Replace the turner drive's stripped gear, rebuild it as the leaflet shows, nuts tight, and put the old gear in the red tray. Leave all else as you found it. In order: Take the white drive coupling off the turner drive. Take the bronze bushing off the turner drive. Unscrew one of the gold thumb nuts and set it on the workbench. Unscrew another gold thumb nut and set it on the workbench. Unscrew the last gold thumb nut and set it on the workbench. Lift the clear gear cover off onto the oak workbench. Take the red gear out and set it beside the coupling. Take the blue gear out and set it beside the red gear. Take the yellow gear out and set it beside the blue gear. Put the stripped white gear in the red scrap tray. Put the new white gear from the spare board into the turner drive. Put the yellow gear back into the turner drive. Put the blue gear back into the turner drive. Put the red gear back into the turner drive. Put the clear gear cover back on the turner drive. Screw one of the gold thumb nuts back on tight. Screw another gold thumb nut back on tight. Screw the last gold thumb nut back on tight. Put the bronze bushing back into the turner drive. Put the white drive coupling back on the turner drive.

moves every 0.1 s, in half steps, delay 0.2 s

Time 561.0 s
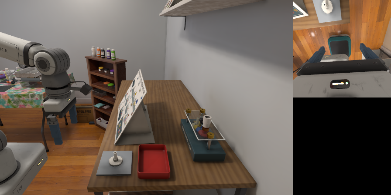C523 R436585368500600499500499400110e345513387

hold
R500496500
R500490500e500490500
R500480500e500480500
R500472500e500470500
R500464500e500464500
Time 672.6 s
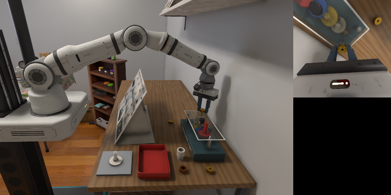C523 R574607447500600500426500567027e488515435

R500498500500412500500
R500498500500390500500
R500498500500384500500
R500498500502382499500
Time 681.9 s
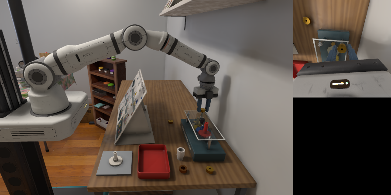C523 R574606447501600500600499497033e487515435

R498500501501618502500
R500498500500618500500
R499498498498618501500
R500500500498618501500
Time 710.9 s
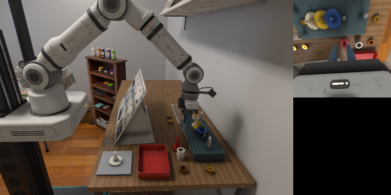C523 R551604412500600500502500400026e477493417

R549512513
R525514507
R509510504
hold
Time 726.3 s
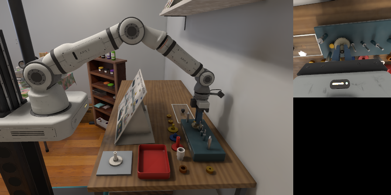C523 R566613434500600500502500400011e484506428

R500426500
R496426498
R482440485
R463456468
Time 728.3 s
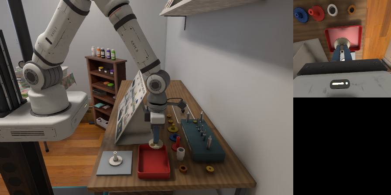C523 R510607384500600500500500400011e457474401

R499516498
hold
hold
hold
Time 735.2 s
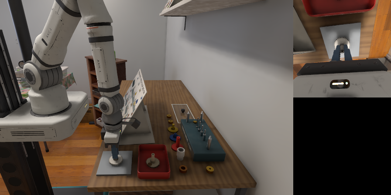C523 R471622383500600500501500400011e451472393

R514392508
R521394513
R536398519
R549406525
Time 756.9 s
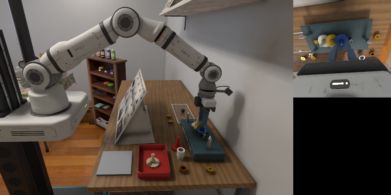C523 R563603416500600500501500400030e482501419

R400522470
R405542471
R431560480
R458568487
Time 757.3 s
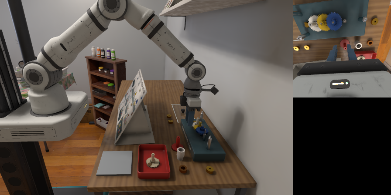C523 R543605410501600500502500400030e471486415

R481558495
R493538500
R498516501
hold
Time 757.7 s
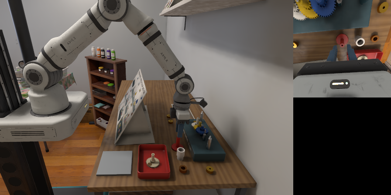C523 R537616408500600500502500400030e474489414

hold
hold
R499512498
R499526498
R502538499
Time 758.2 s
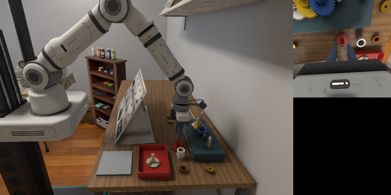C523 R537617408500600500502500400030e474489414

R500538500
R500532500
R500520500
R500510500
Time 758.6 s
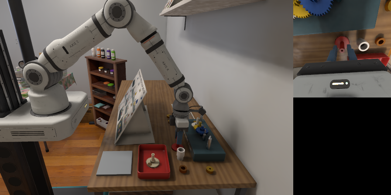C523 R537625408500600500502500400030e478495414

hold
R500500500
hold
R500500500500500500470
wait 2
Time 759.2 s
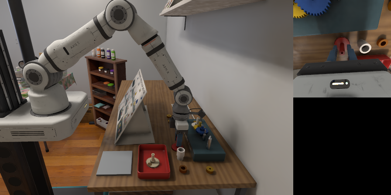C523 R537627408500600500502500400030e479496414

hold
hold
hold
hold
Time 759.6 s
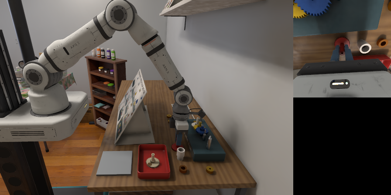C523 R537627408500600500502500400015e479496414

hold
R500478500
R502454499
R507422500
R516404500
R537396500
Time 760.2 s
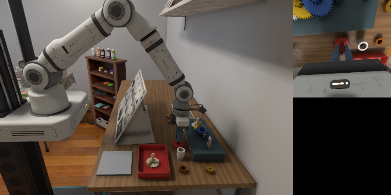C523 R538621408500600500502500400015e477493414

R556404500
R579428501
R594452499
R593482497
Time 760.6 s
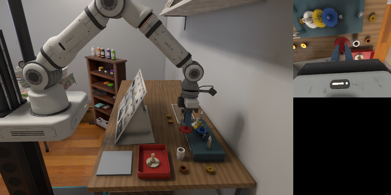C523 R549598408500600500502500400015e472487415

R580500498502500499500
R548514500
R522516499
R506512499
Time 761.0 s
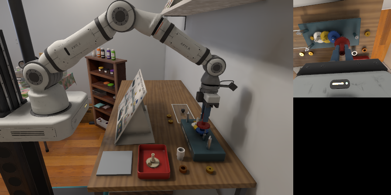C523 R565597407499600500501500400015e481499414

hold
hold
hold
R500508500
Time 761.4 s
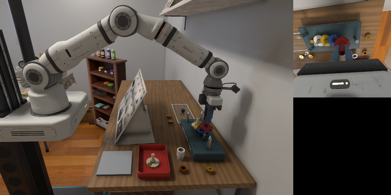C523 R566599407500600500501500400015e481500414

R500516500
R500516500
R500510500
hold
hold
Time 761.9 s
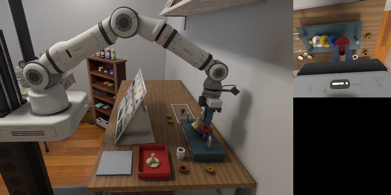C523 R566601407500600500501500400015e482502414

hold
hold
R500512500
R500526500
R500530500
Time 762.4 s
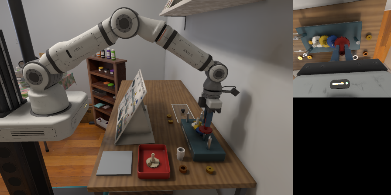C523 R566602407500600500502500400015e483502414

R500522500
R500510500
hold
hold
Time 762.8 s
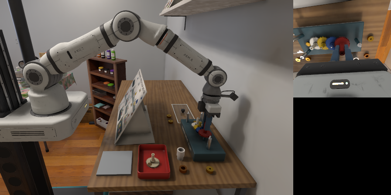C523 R566607407500600500502500400015e484505414

R500500500500500500521
hold
hold
hold
hold
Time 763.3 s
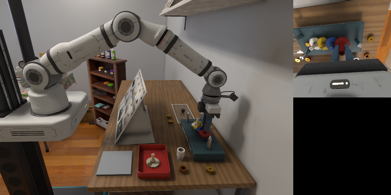C523 R566607407500600500502500400026e484505414

hold
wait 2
R500480500
R500458500
R499438503
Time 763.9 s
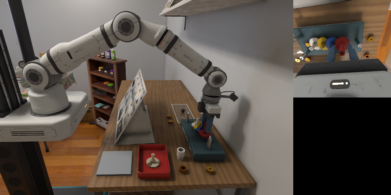C523 R566607407500600500502500400036e484505414

R499434510
R497442539
R494456570
R491474597
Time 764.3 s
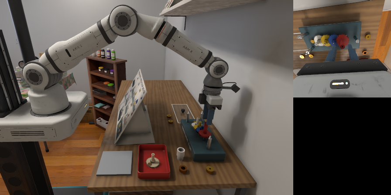C523 R566596408500600500501500400036e481499415

R490488607
R490496612
R490500612
R490506612
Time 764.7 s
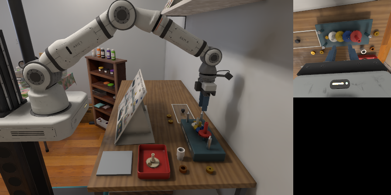C523 R564590429500600500501500400036e478495427

R490510612
R490514612
R490520612500500500500
R491528609
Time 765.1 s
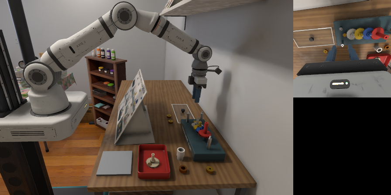C523 R563591453500600500501500400036e478497439

R492536606
R493546601
R494558594
R493574580
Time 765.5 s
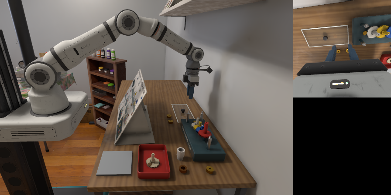C523 R561597473500600500501500400036e479502448

R494584566
R497586543
R498578524
R499558510
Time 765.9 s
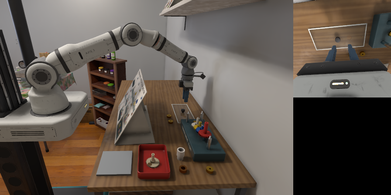C523 R560614492500600500501500400036e482518459

R500534504
R500516500
hold
hold
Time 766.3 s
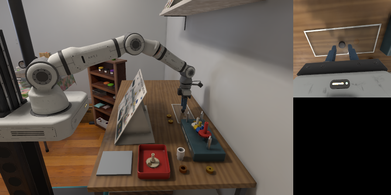C523 R560625494500600500501500400036e483524460

hold
R500514500
R500530500
R500536500
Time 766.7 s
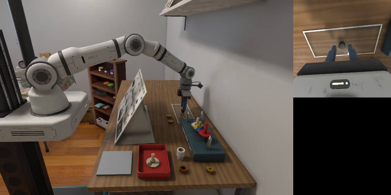C523 R560625494500600500501500400036e483524460

R500528500
R500514500
hold
hold
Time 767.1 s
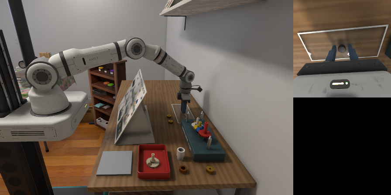C523 R560631494500600500501500400036e484529461

R500498500500500500464
hold
hold
hold
hold
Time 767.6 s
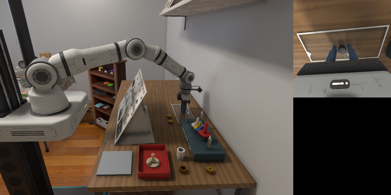C523 R560632494500600500501500400029e484529461

hold
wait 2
R500482500
R499458498
R500424496
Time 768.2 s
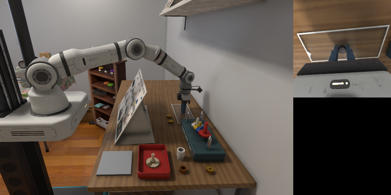C523 R560631494500600500501500400023e484528461

R500402488
R501392481
R502392471
R503398457
